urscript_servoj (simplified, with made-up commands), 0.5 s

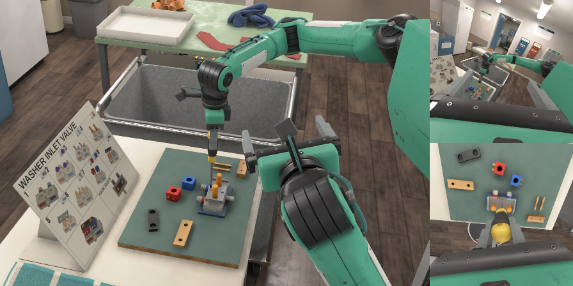R joints 49 64 -57 111 73 -92 -130, 516 -370 238, 0 0 -100, -15 -99 0, 31. L joints 44 22 -6 109 -66 86 -19, 519 123 595, -14 -99 -7, -97 12 21, 110. Torso joints 860. Base. Camera 786 742 1028, -20 -80 -57, -98 22 4
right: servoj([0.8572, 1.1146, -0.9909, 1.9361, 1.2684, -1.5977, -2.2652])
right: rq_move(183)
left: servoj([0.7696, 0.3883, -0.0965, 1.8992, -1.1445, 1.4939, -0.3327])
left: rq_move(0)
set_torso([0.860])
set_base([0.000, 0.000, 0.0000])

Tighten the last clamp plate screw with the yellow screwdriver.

right: servoj([0.8543, 1.1161, -1.0029, 1.9301, 1.2659, -1.5833, -2.4560])
right: rq_move(205)
set_base([0.000, 0.000, 0.0001])
